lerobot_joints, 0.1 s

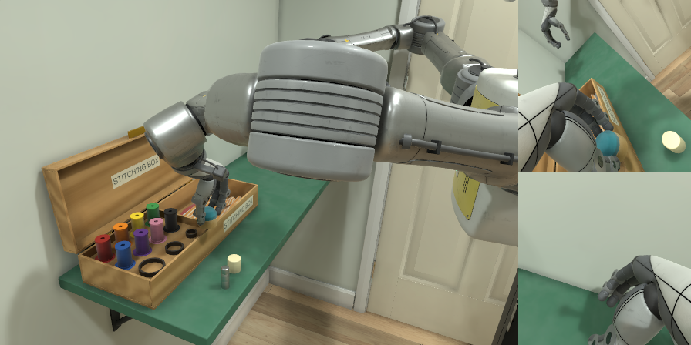R joints 90 94 -87 117 -118 57 -101, 592 -372 167, 18 8 -98, 92 -36 14, 47, tips 13 19 134, 25 82 136, 7 82 136, -12 83 132. L joints 91 71 -91 109 129 -44 -59, 608 190 115, 14 -4 -99, 9 100 -3, 33, tips 15 -26 134, 26 -74 135, 7 -76 135, -11 -70 132. Torso joints 622. Base. Camera 296 808 498, 29 -87 -39, -95 -32 3
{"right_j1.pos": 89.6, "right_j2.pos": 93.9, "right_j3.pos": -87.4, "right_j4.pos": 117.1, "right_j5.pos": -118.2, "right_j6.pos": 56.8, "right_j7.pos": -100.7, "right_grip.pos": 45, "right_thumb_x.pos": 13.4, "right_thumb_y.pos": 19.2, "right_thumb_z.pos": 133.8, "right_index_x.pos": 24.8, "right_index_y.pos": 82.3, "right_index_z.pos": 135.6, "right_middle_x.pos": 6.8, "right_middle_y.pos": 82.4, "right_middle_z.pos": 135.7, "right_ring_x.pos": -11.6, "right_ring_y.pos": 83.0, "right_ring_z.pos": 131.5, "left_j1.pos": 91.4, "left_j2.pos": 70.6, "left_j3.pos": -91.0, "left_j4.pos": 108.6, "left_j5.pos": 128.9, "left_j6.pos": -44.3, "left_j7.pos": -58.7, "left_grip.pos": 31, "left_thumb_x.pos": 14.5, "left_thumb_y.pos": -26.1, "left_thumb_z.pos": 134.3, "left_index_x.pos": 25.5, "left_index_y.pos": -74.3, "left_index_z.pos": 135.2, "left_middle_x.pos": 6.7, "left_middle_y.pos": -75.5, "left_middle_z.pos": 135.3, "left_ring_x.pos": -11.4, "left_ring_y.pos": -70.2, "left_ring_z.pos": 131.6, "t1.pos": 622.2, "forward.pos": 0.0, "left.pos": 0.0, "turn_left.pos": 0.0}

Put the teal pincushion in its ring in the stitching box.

{"right_j1.pos": 89.6, "right_j2.pos": 93.9, "right_j3.pos": -87.4, "right_j4.pos": 117.1, "right_j5.pos": -118.2, "right_j6.pos": 56.8, "right_j7.pos": -100.7, "right_grip.pos": 45, "right_thumb_x.pos": 13.7, "right_thumb_y.pos": 18.9, "right_thumb_z.pos": 133.9, "right_index_x.pos": 24.8, "right_index_y.pos": 81.8, "right_index_z.pos": 135.6, "right_middle_x.pos": 6.8, "right_middle_y.pos": 82.2, "right_middle_z.pos": 135.6, "right_ring_x.pos": -11.6, "right_ring_y.pos": 82.8, "right_ring_z.pos": 131.6, "left_j1.pos": 89.6, "left_j2.pos": 72.2, "left_j3.pos": -89.4, "left_j4.pos": 103.9, "left_j5.pos": 131.8, "left_j6.pos": -49.0, "left_j7.pos": -65.2, "left_grip.pos": 17, "left_thumb_x.pos": 14.5, "left_thumb_y.pos": -37.0, "left_thumb_z.pos": 131.6, "left_index_x.pos": 24.4, "left_index_y.pos": -68.1, "left_index_z.pos": 134.0, "left_middle_x.pos": 6.6, "left_middle_y.pos": -72.1, "left_middle_z.pos": 134.3, "left_ring_x.pos": -11.4, "left_ring_y.pos": -70.1, "left_ring_z.pos": 131.6, "t1.pos": 621.6, "forward.pos": -0.1, "left.pos": 0.0, "turn_left.pos": 0.0}
